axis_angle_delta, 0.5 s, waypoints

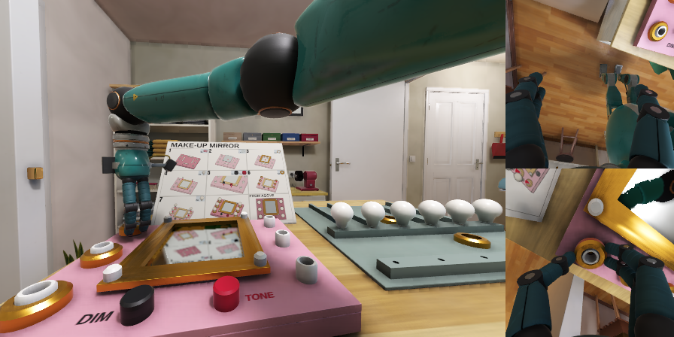R 590 82 56, 0 0 -100, -91 -41 0, 40, tips 0 -29 145, 12 29 146, -12 28 146. L 320 301 218, 0 0 -100, 0 -100 0, 126, tips 0 75 145, 12 -74 147, -12 -74 147. Base. Head -20 2. Camera 186 -31 176, 94 -34 -3, -34 -94 0

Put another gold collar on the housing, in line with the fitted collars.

right position: 0.0 0.0 -0.4; rotation: 0.14 -0.23 0.96 0.4; gripper: 2.6; thumb: 0.0 -0.1 0.0; index: 0.0 -0.1 0.0; middle: 0.0 -0.1 0.0
left position: 0.0 -0.1 0.0
base: 0.0 0.0 0.0
